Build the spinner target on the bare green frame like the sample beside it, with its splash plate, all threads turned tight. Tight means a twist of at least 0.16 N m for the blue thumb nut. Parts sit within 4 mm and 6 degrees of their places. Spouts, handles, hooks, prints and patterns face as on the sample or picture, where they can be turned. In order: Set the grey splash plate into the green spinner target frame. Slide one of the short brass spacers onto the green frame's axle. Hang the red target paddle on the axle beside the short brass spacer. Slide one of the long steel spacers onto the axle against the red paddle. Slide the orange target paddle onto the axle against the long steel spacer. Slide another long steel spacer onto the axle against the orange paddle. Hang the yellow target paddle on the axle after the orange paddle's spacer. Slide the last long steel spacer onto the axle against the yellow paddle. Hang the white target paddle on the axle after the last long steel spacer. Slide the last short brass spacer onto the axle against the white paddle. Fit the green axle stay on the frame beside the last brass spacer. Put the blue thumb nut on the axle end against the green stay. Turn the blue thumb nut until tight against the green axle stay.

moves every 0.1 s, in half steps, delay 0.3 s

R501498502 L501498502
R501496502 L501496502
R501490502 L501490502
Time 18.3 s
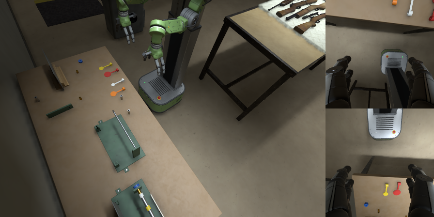C558 R459691507500600500562500422126t518426647i518574647m482574647r482426647e496647572 L511691442499600500437500578126t518574647i518426647m482426647r482574647e560644500

R501480502 L501480502e498500497
R501466502 L501466502e494502494
R502460503 L501458502e493496492
R501458502 L501456502e493490492
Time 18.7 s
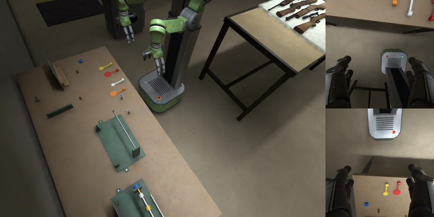C558 R459689507500600500562500422126t518426647i518574647m482574647r482426647e496646572 L511689442500600500437500578126t518574647i518426647m482426647r482574647e559644500

R501464502e499470498 L501466502e494490494
R501474502e500472500 L503476501e497492495
R501486502 L502486503e499498498
Le499500498
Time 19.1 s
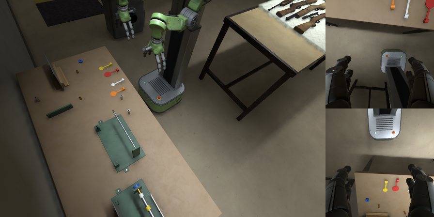C558 R459681507500600500562500422126t518426647i518574647m482574647r482426647e495641572 L510681442499600500437500578126t518574647i518426647m482426647r482574647e558643498

L501498502
hold
hold
hold
